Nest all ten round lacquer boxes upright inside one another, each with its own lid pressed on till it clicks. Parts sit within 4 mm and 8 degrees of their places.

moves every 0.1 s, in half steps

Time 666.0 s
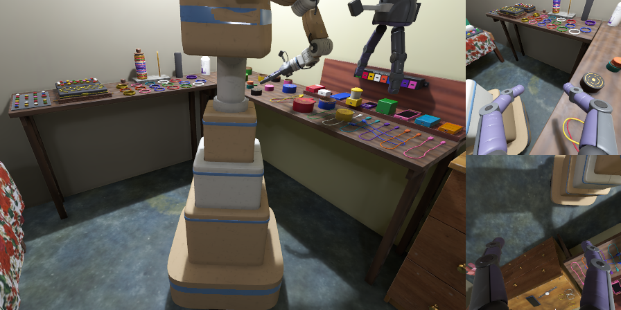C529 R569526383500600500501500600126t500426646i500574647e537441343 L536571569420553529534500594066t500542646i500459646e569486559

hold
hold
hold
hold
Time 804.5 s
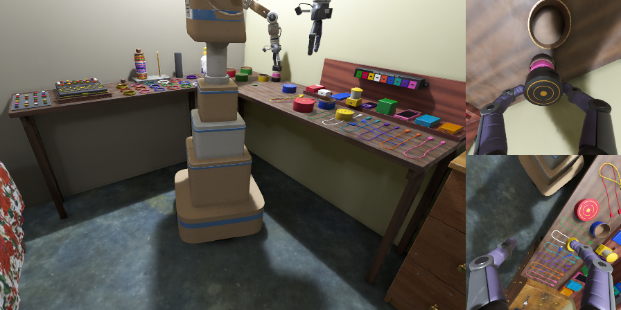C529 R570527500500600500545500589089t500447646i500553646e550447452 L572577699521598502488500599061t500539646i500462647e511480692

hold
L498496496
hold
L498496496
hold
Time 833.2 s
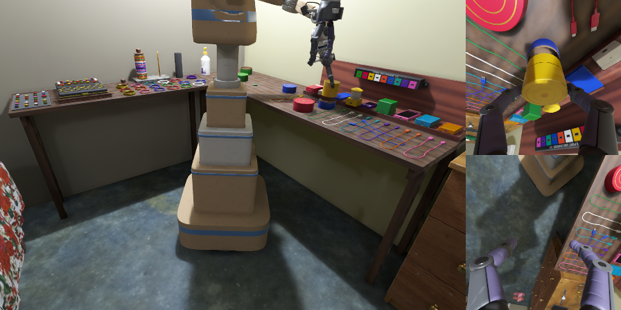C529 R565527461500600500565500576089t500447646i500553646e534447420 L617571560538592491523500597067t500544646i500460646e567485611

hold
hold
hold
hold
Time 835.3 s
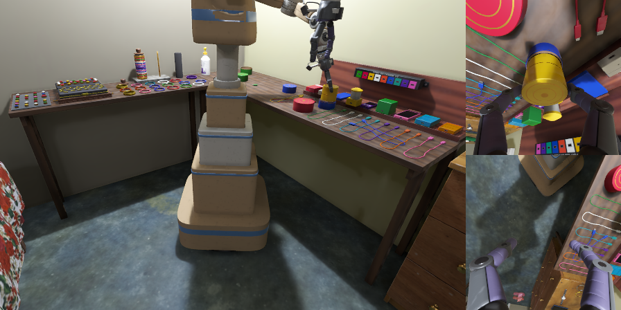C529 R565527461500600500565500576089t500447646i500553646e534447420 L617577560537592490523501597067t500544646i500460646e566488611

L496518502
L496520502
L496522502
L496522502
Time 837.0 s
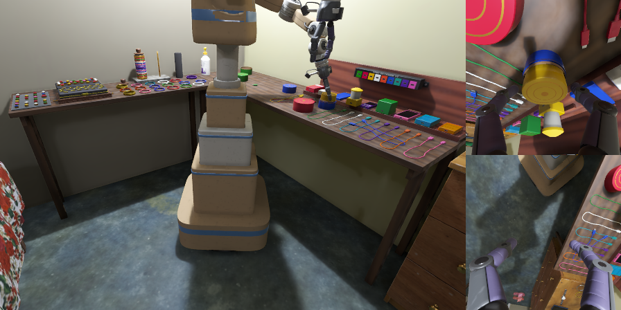C529 R565527461500600500565500576089t500447646i500553646e534447420 L616585560537592490522501598092t500556646i500448647e564494608

L495470504500502500500t500501500
L493456515
L486448531
L472460558e510470572
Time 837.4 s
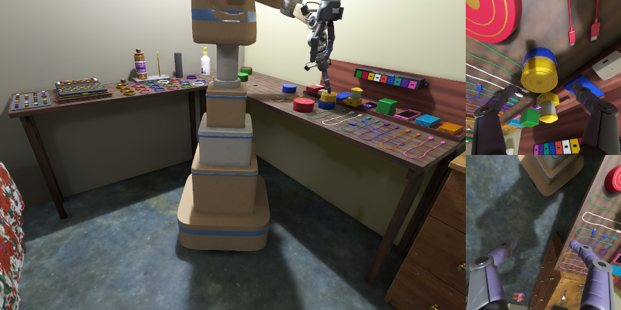C529 R565527461500600500565500576089t500447646i500553646e534447420 L614576565538592490523501597093t500555646i500446647e566489615

L460478581
L456494592
L455504597
L453510598
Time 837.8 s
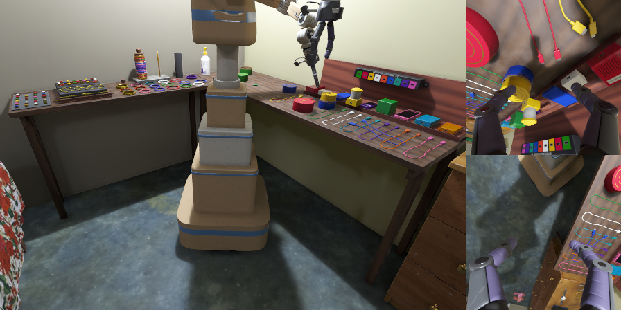C529 R565527462500600500565500576089t500447646i500553646e534447420 L605575585538592490523501597093t500555646i500446647e564487636

L452510595e469496586
L453512598502500501500
L455510594
L453510598
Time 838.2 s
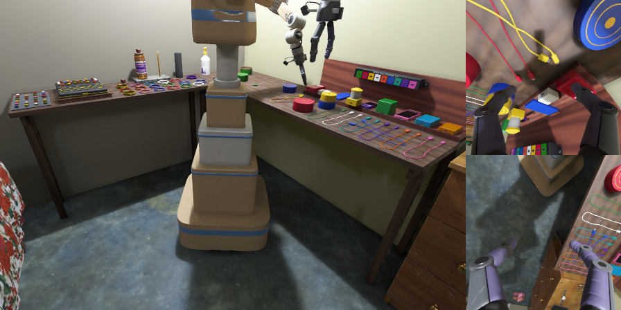C529 R565527462500600500565500576089t500447646i500553646e534447420 L595578606538592491523501597093t500555646i500446647e555486656

L454510596
L457512591
L458514585
L466512571501498498500e450492544
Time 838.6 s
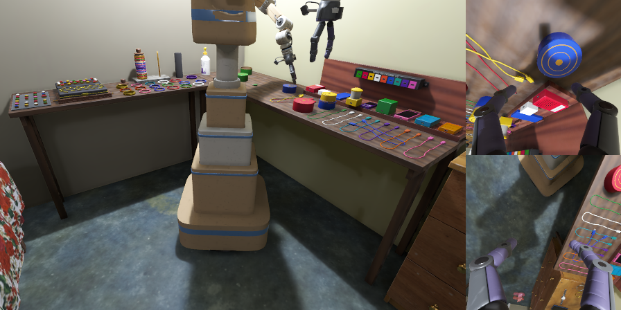C529 R565527462500600500565500576089t500447646i500553646e534447420 L586581625538592491523500597093t500555646i500446647e541485673

L474514554
L481514535
L489512519
L495504509
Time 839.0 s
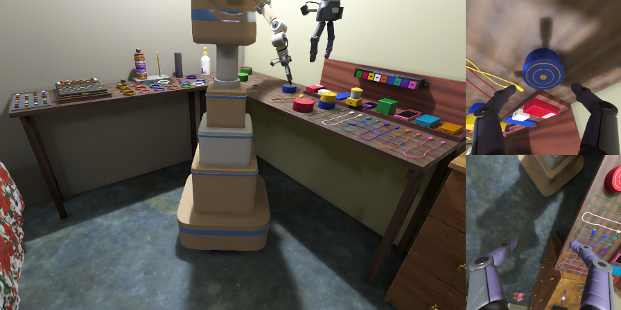C529 R565527462500600500565500576089t500447646i500553646e534447420 L583584632538592491522500598093t500555646i500446647e534485677

L498500503
hold
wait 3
L498498496
L499498495
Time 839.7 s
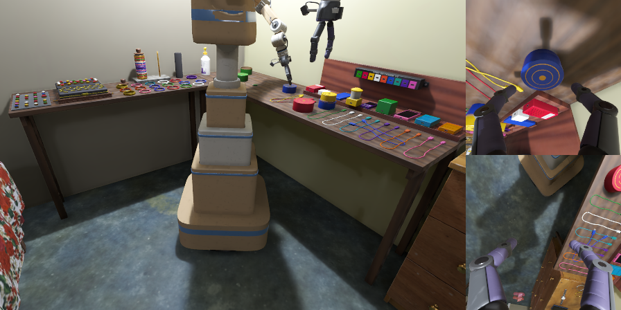C529 R565527462500600500565500576089t500447646i500553646e534447420 L583585632538592491522500598093t500555646i500446647e534485677

hold
hold
hold
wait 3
L497510501
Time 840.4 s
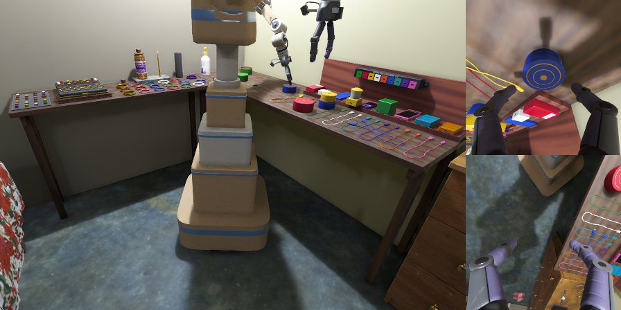C529 R565527462500600500565500576089t500447646i500553646e534447420 L583585631538592491522500598093t500555646i500446647e534485677

L496526502
L495532501
L496532500
L498522499
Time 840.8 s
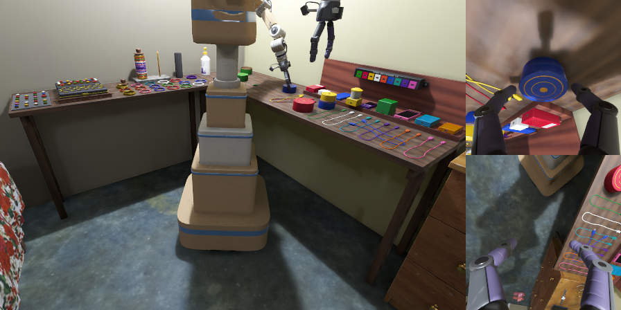C529 R565527462500600500565500576089t500447646i500553646e534447420 L582592632538592491522500598093t500555646i500446647e535489676

L498512499
L497504501
hold
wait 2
Lt500486500i500512500
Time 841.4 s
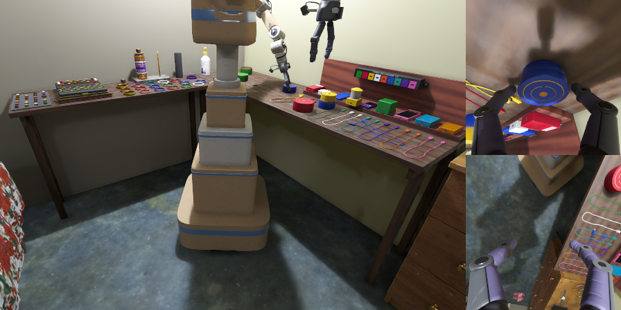C529 R565527462500600500565500576089t500447646i500553646e534447420 L582594632538592491522500598093t500555646i500446647e535490675

hold
Li500512500
Lt500505500i500502500
Lt500503500i500505500
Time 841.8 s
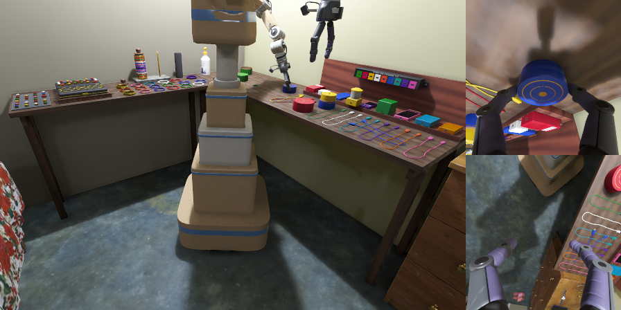C529 R565527462500600500565500576089t500447646i500553646e534447420 L582594632538592491522500598079t500547646i500452647e535490675

hold
L498490499t500497500i500506500
L498478499t500495500i500506500
L501462494
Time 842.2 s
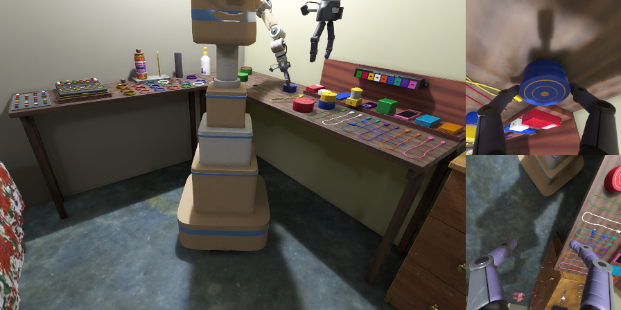C529 R565527462500600500565500576089t500447646i500553646e534447420 L582591631538592491522500598078t500550646i500455647e535489676

L508444484
L518436462
L531442434e558478463
L539456416e577484439
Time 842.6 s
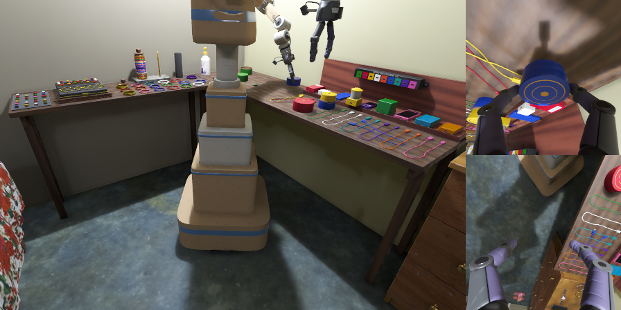C529 R565527462500600500565500576089t500447646i500553646e534447420 L586580623539592491522500598078t500549646i500455647e541484673

L542470411
L544478405
L541482406
L542482404
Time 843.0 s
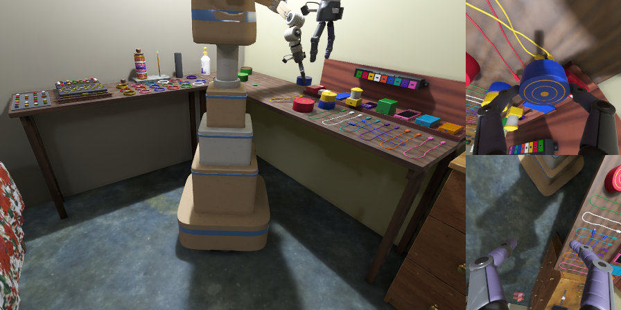C529 R565527462500600500565500576089t500447646i500553646e534447420 L596575603538592491522500598078t500549646i500455647e556484656

L544482405
L544482408
L542484408e533494403
L541484410e525492401
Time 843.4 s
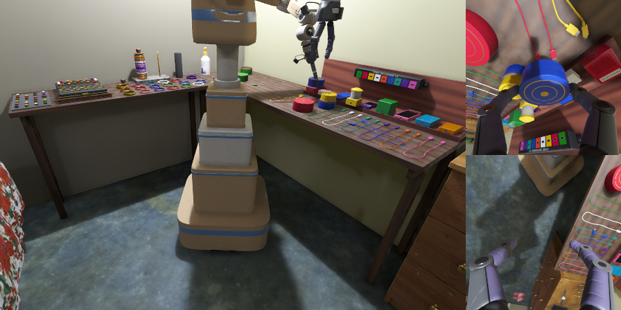C529 R565527462500600500565500576089t500447646i500553646e534447420 L606572582538592492522500598078t500549646i500455647e565484635

L539484413e516496404
L535490423e508498409
L528496438e502502424
L520498456
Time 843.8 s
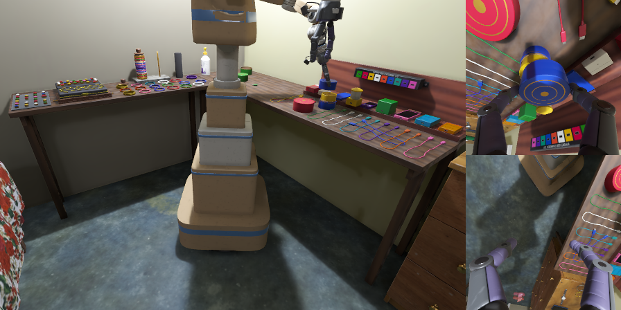C529 R565527461500600500565500576089t500447646i500553646e534447420 L615570565538592492522500598078t500549646i500455647e567483616

L511504474
L505504489
hold
hold
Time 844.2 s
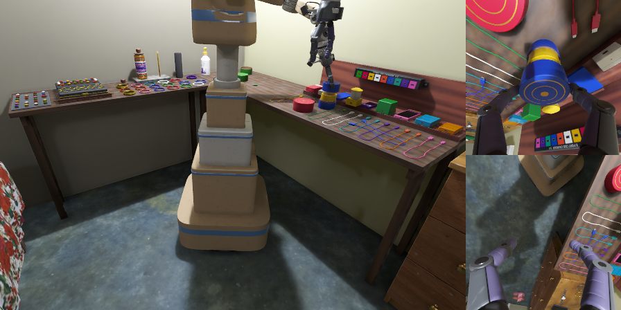C529 R565527462500600500565500576089t500447646i500553646e534447420 L617571560538592492522500598078t500549646i500455647e567484610

L498498503
hold
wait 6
L497496505
hold
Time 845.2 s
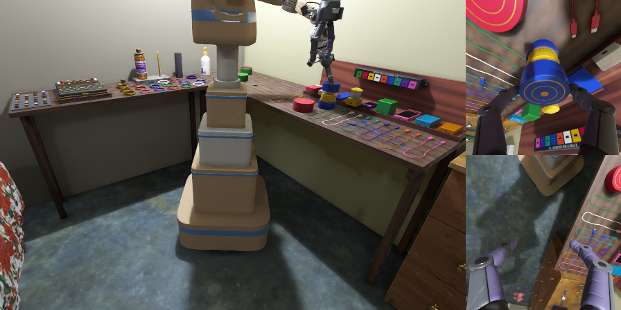C529 R565527461500600500565500576089t500447646i500553646e534447420 L617571561538592492522500598078t500549646i500455647e567484611

hold
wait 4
L496508502
L495516501
L495518501
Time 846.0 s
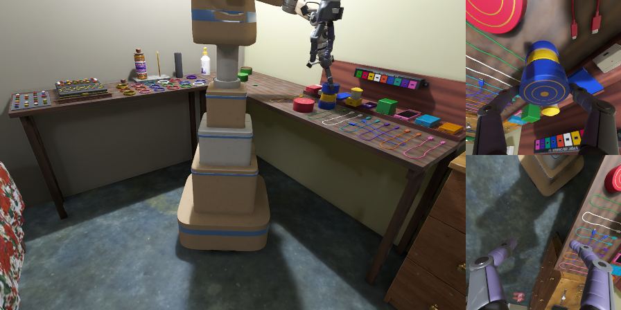C529 R565527461500600500565500576089t500447646i500553646e534447420 L617574561538592492522500598078t500549646i500455647e567486611

L495518501
L497520501
L497522501
L496524502
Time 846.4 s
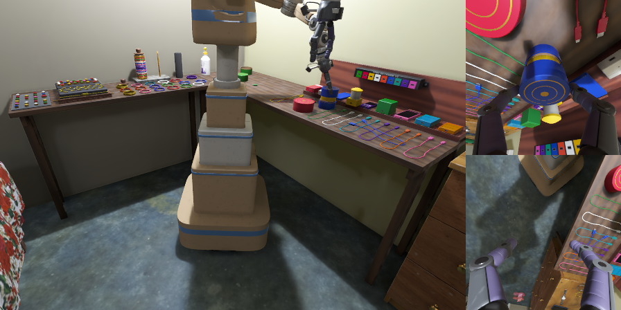C529 R565527461500600500565500576089t500447646i500553646e534447420 L616579561538592492522500598078t500549646i500455647e566489609

L498524503
L496516502
L497508501
L496502502
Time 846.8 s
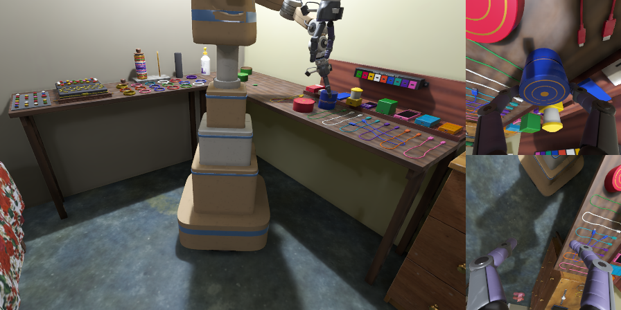C529 R565527461500600500565500576089t500447646i500553646e534447420 L616583561538592492522500598078t500549646i500455647e565492608

L496502502
hold
hold
hold
L499502502t500488499i500517498
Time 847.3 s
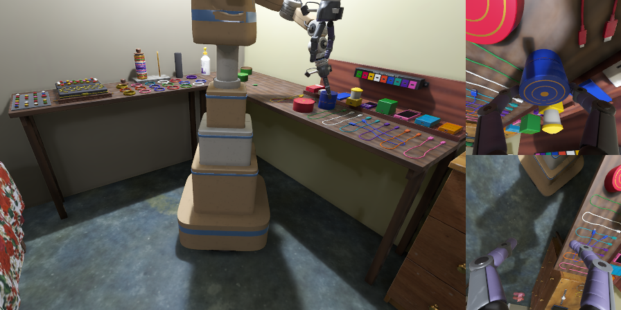C529 R565527461500600500565500576089t500447646i500553646e534447420 L616584561538592492522500598078t500549646i500455647e565492608

L498508503t500475497i500534493
L496510502t500464493i500550484
L496512502t500464493i500550484
L496516502t500462492i500551483
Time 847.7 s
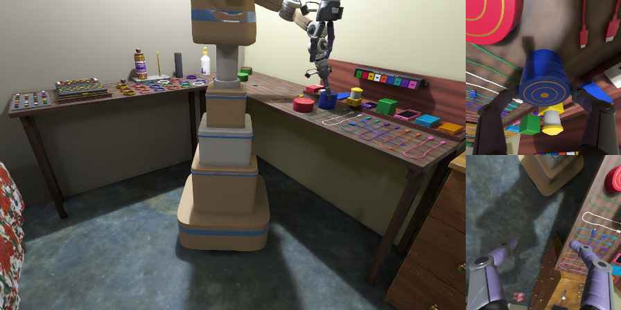C529 R565527461500600500565500576089t500447646i500553646e534447420 L616585561539592492522500598074t500547646i500456646e564493607

L496518502
L496518502t500463492
L496518502501502503500
hold
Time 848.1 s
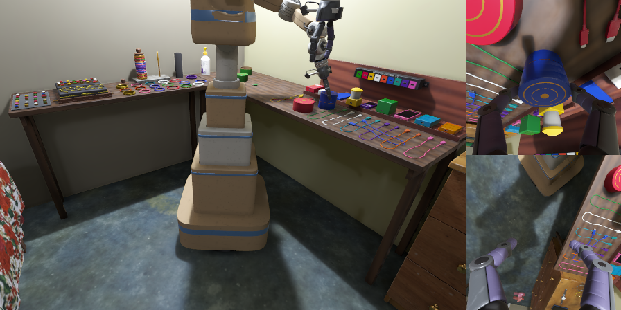C529 R565527462500600500565500576089t500447646i500553646e534447420 L617585561539592492522500598074t500547645i500457645e564493607

L495516504
hold
hold
L495504504t500465494i500547486
L495492504t500471496i500540491
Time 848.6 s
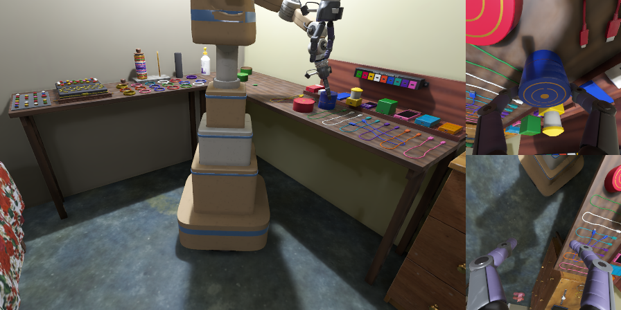C529 R565527461500600500565500576089t500447646i500553646e534447420 L616585561538592492522500597074t500547645i500457646e564493607

L496468502t500475497i500535493
L495444504t500478498i500531494
L491432511500498500500t500481498i500529495
L487434522500494500500t500482499i500527496
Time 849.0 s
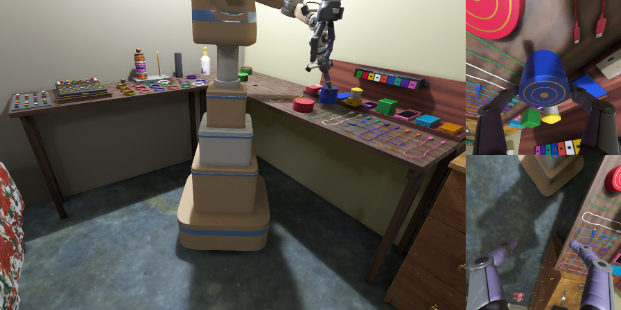C529 R565527461500600500565500576089t500447646i500553646e534447420 L616576561538592492522500598075t500548646i500456646e566488611

L479446543500490500500t500483499i500525496e509470547
L469462566500486500500i500524497e505476561
L458476585500482500500t500484499i500523497e499486574
L454486596500480500500e492494582
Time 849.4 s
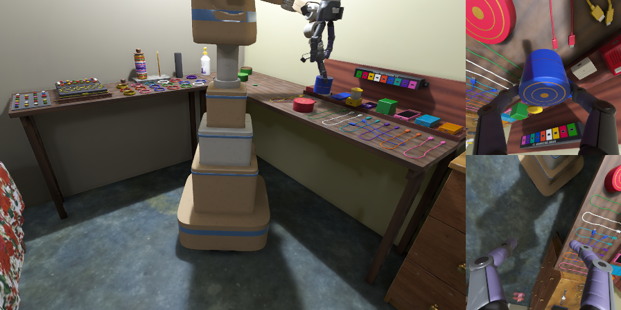C529 R565527462500600500565500576089t500447646i500553646e534447420 L610568574539592496512500599076t500548646i500456646e567483625

L450492601500480500500e485498582
L449496603499480502500e479498581
L451498599501480503500t500485499i500522497e476498574
L449496603502478501500e470498576
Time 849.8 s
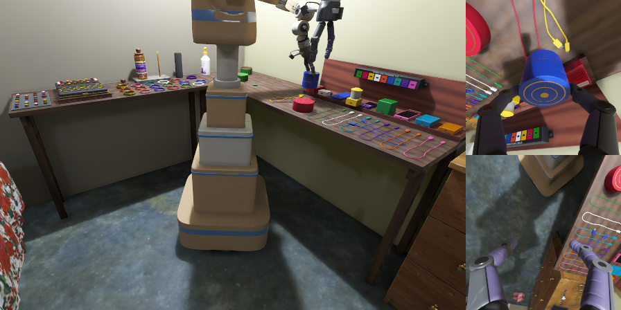C529 R565527462500600500565500576089t500447646i500553646e534447420 L599567596539592501497500600076t500548646i500456646e563482644

L450496598500478500500e465496573
L451498599500480500500e459494576
L451496599502480501500
L451496599501480503500
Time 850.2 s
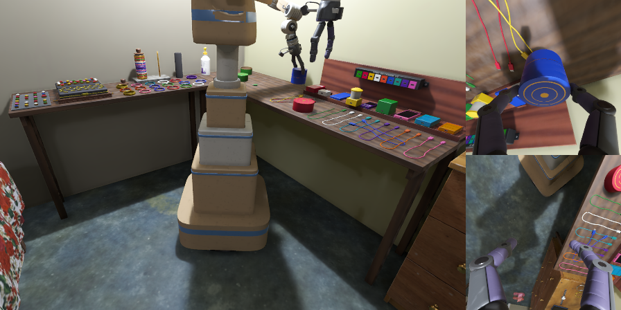C529 R565527462500600500565500576089t500447646i500553646e534447420 L589567618539592508481500598076t500548646i500456646e553481661

L451496599500480500500
L451496599500478500500
L451496599502478501500
L451496599502480501500
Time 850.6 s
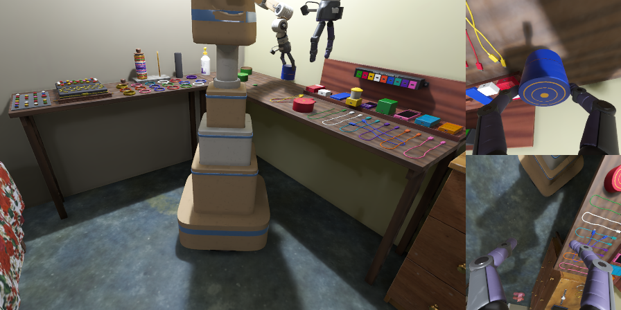C529 R565527462500600500565500576089t500447646i500553646e534447420 L578567640536592514465500594076t500548646i500456646e537480677

L450494598500480500500
L450494598500480500500
L451496596500480500500
L453496598502478501500
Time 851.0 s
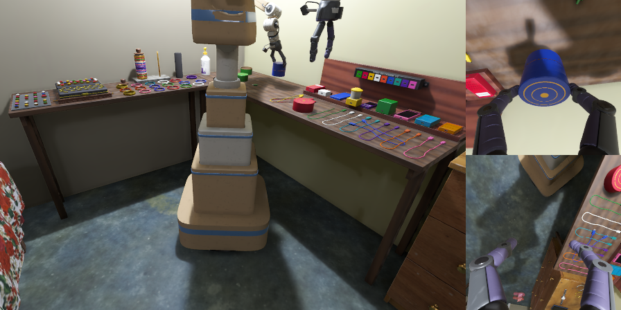C529 R565527462500600500565500576089t500447646i500553646e534447420 L568567662534592519452500588076t500548646i500456646e514476688

L451494599502478501500
L453494598500480500500
L451494596500480500500
L450494598501480498500
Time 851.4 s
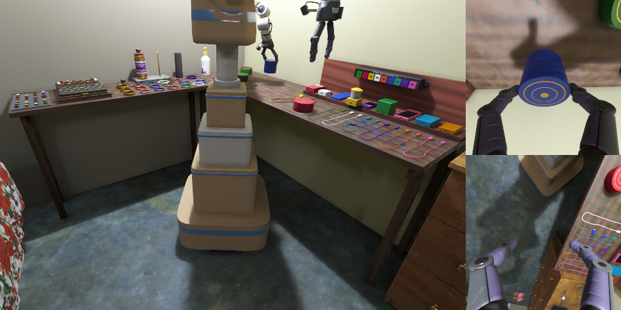C529 R565527462500600500565500576089t500447646i500553646e534447420 L557566685530592524438500579076t500548646i500456646e496471690

Re502498501 L452494595501480498500e438490498
L452494595500480500500
L453494598500478500500
L453494598503478499500
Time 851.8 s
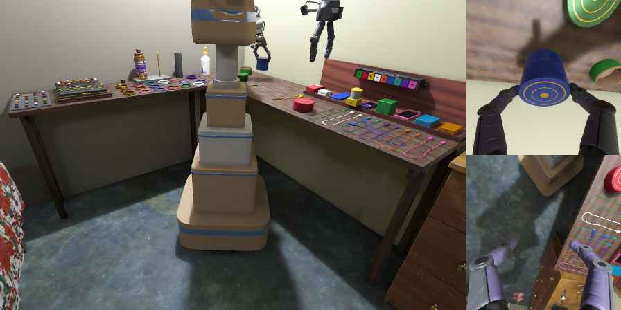C529 R565527462500600500565500576089t500447646i500553646e534447420 L547566707526592528427500568076t500548646i500456646e483468689

L452494595503480499500
L451494596502480501500
L452492595500480500500e493506500
L454492591500480500500
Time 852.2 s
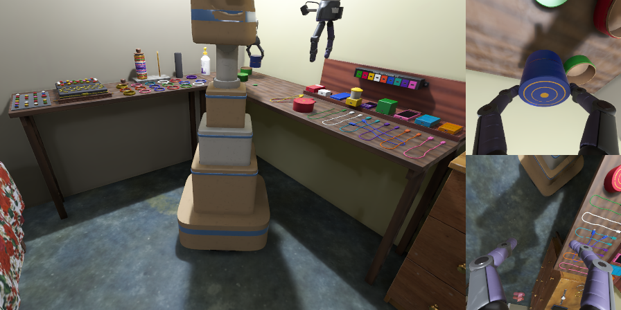C529 R565527462500600500565500576089t500447646i500553646e534447420 L536566728521592532417500556076t500548646i500456646e480468689

L455494585502480501500
L461496577503482499500
L467496566503486499500
L471498555502488501500
